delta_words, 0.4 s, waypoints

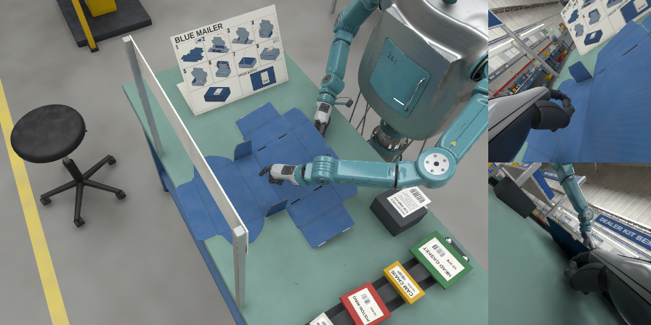R 272 1146 881, -23 84 -50, -34 -54 -77, 0, tips 33 78 94, 29 110 121, 5 40 64. L 113 1090 652, -13 99 4, 92 13 -38, 0, tips 32 -78 95, 28 -109 122, 6 -40 64. Base. Camera 1135, 0 83 56, 100 0 0

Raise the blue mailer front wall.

R right 0t500500500i500500500m500500500 L right 14 up 3 away 28 tipnear 1 cw 25 tipleft 7t500500500i501500500m500499500 B500500500
